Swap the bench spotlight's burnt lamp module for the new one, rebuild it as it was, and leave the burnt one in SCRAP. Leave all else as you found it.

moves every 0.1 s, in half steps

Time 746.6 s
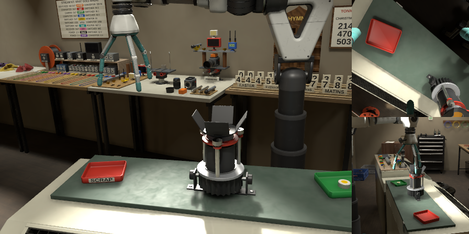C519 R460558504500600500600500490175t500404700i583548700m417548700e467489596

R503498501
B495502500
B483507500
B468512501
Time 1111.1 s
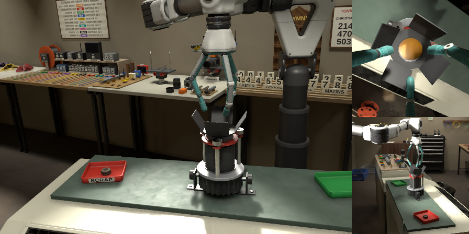C519 R525569460500600500597500477064t500461700i533519699m467519699e485508542

hold
hold
R502496504t500495500i505503500m495503500
R499494503t500489500i510506500m490506500
R495494503t500485500i514508500m486508500
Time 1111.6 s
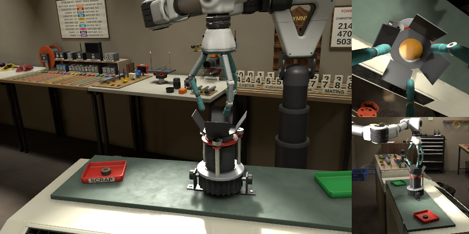C519 R525569460500600500597500477075t500456700i538522699m462522699e485508542

R491494505t500483500i515508500m485509500
R485496506t500483500i515509500m485509500
R482498508t500483500i515509500m485509500
R480498509t500483500i515509500m485509500
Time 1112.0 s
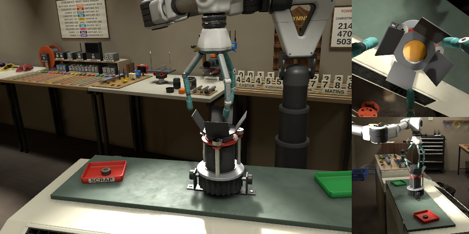C519 R523568461500600500597500477120t500433700i557533700m443533700e484508543

R480498509t500483500i515508500m485508500
R483496507t500483500i515508500m485508500
R487498505t500484500i515508500m485508500
Rt500488500i511507500m489507500
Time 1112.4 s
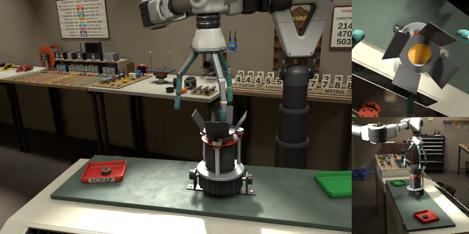C519 R519569461500600500597500477172t500408700i580546700m420546700e483508545

hold
R502506504
R502514504
R504526503
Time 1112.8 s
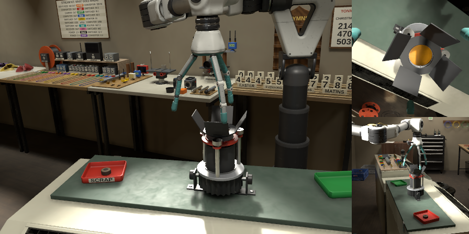C519 R519570462500600500597500477175t500404700i583548700m417548700e483508546

R503530501
R503530501
R504524503
R502514504
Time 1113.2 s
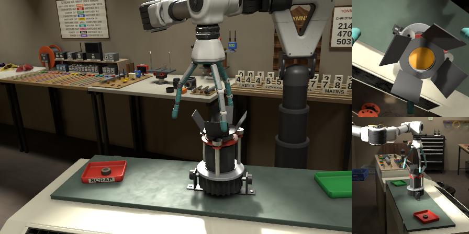C519 R519575462500600500597500477175t500404700i583548700m417548700e483510546

hold
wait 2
Rt500502500i498498500m502498500
Rt500508500i493496500m507496500
Rt500511500i490494500m510494500
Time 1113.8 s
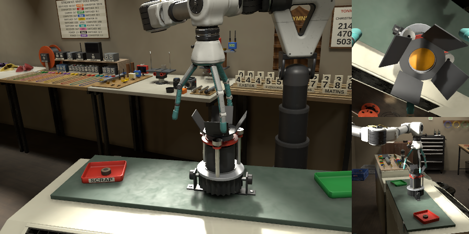C519 R519576462500600500597500477172t500407700i580546700m420546700e483510546

Rt500510499i491495499m509495499
Rt500510499i496498499m509495499
Rt500511500i502502500m498501500
R504496503t500512500
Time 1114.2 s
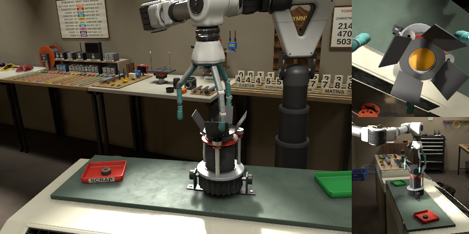C519 R519576462500600500597500477153t500422699i575543699m427542699e483510546

Rt500512500
Rt500511500
Rt500512500
Rt500512500
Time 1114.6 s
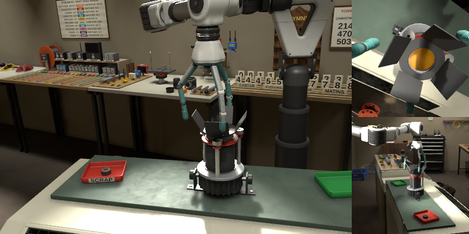C519 R519576462500600500597500477146t500438700i577545699m424543700e483510546

Rt500512500
Rt500512500
Rt500512500
Rt500501500i498498501m502499501
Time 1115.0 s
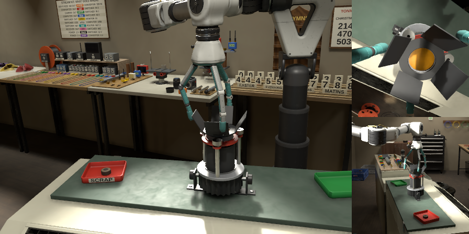C519 R519576462500600500597500477136t500454700i577545699m424543700e483510546

Rt500503500i490494502m510495502
Rt500508499i483490503m517491503
Rt500514498i478487503m522488503
Ri479489503m521489503
